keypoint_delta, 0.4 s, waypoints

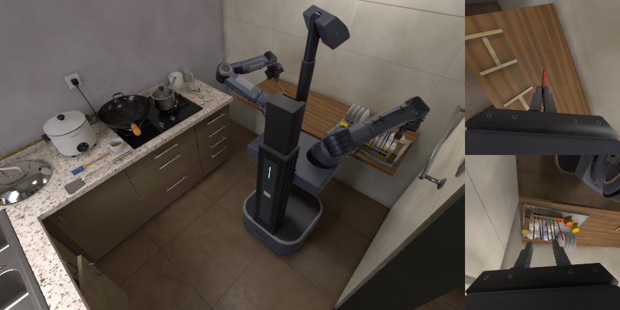R 707 733 849, 27 84 47, -87 0 49, 40. L 275 855 1539, 32 85 41, 88 -43 21, 4. Base. Camera 1782, -2 72 70, 100 3 0

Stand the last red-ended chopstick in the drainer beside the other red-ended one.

R500500500 L623507444555449514565449532 B500500500
